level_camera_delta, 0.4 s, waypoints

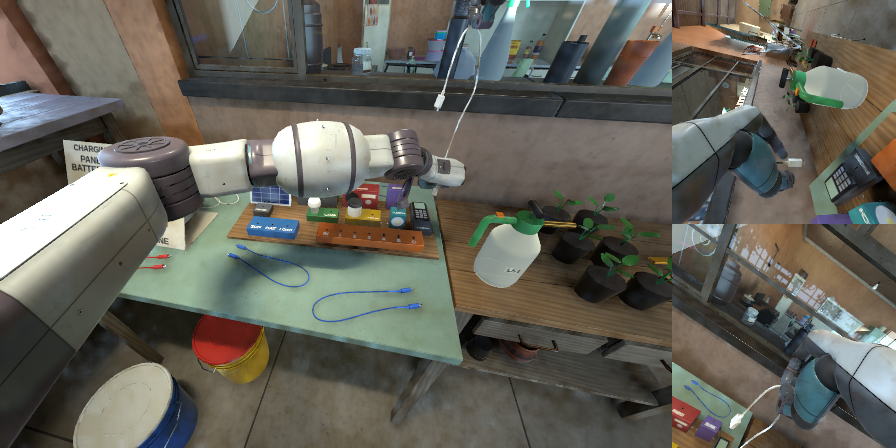R 272 24 612, 4 96 29, 13 -30 95, 0, tips 24 48 134, 28 64 136, 9 56 80. L 288 379 604, 17 69 70, -98 16 9, 11, tips 21 -36 153, 23 -80 155, 9 -55 93. Base. Camera 572, 0 66 75, 100 0 0

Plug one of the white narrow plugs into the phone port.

R500500500500500500501t501505498i501495497m500499501 L495502500499500499499t500500500i500499500m500500501 B500500500
